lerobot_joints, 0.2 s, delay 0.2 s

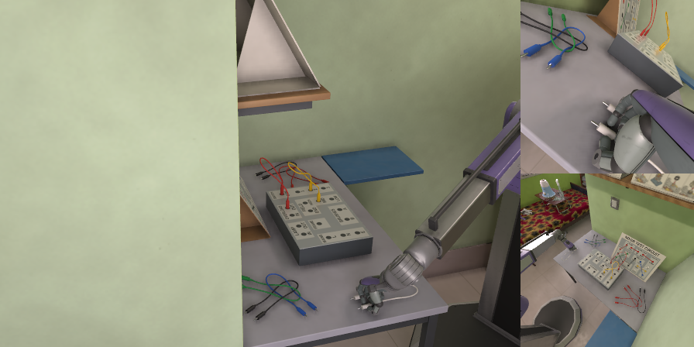R joints -7 72 238 -35 -84 122, 738 -21 795, 11 1 -99, -25 -97 -3, 5, tips 18 31 104, 18 64 104, 6 37 87, -8 31 79, -18 32 71. Torso joints 714. Base. Camera 1762 848 1928, -53 -71 -47, -80 60 0
{"j1.pos": -7.4, "j2.pos": 72.4, "j3.pos": 238.3, "j4.pos": -34.5, "j5.pos": -83.5, "j6.pos": 121.6, "grip.pos": 5, "thumb_x.pos": 17.8, "thumb_y.pos": 30.6, "thumb_z.pos": 103.8, "index_x.pos": 18.5, "index_y.pos": 63.8, "index_z.pos": 103.7, "middle_x.pos": 6.4, "middle_y.pos": 36.6, "middle_z.pos": 87.0, "ring_x.pos": -8.5, "ring_y.pos": 31.2, "ring_z.pos": 78.5, "little_x.pos": -18.1, "little_y.pos": 32.0, "little_z.pos": 70.6, "t1.pos": 714.0, "forward.pos": 0.0, "left.pos": 0.0, "turn_left.pos": 0.0}

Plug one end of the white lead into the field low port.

{"j1.pos": -7.4, "j2.pos": 72.3, "j3.pos": 238.7, "j4.pos": -34.3, "j5.pos": -83.4, "j6.pos": 121.6, "grip.pos": 0, "thumb_x.pos": 17.8, "thumb_y.pos": 35.6, "thumb_z.pos": 103.8, "index_x.pos": 19.2, "index_y.pos": 58.3, "index_z.pos": 103.3, "middle_x.pos": 6.4, "middle_y.pos": 36.7, "middle_z.pos": 87.2, "ring_x.pos": -8.5, "ring_y.pos": 30.9, "ring_z.pos": 78.5, "little_x.pos": -17.8, "little_y.pos": 32.2, "little_z.pos": 71.2, "t1.pos": 713.8, "forward.pos": 0.0, "left.pos": 0.0, "turn_left.pos": 0.0}
